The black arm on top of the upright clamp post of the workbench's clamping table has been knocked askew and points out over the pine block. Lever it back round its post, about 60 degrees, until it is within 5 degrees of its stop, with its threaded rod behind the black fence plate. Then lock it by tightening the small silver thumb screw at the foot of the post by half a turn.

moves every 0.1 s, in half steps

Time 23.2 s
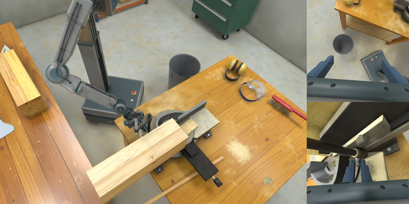C554 R498788407568566469427561469021e385706444 L545661650522592466434489426110e462605725

hold
R500498500499498503500
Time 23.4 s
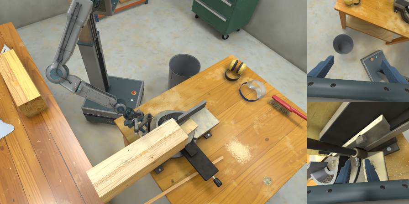C554 R498788407568567469426561470030e385706444 L545661650522592466434489426110e462605726

R501500502492492507500
R503500501483484512500
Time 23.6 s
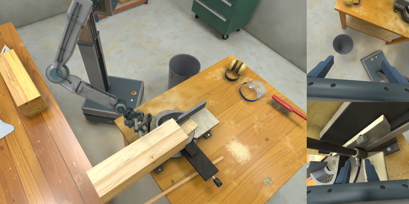C554 R498788407567567469426559468030e386706444 L545661650522592466434489426110e462605726

R503500501474476516500
R500498500470474517500
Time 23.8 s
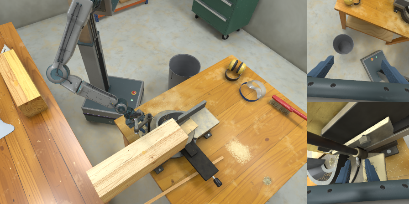C554 R499788408566568468426553459030e386706444 L545661650522592466434489426110e462605726

R498498501472480523500
R497498499472490529500
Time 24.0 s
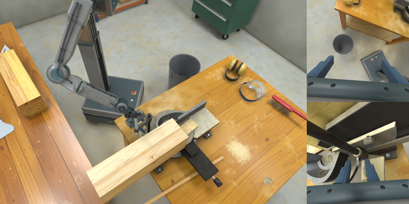C554 R499789408564569467426545450030e386707444 L545661650522592466434489426110e462605726

R497498499474496535500
R495498498473500537500
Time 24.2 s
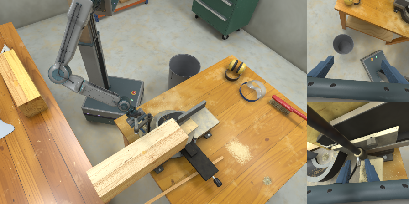C554 R499789407558572462423533445030e388709445 L544661650522592466434489426110e462605726

R496498499475500537500
R496498499475500537500
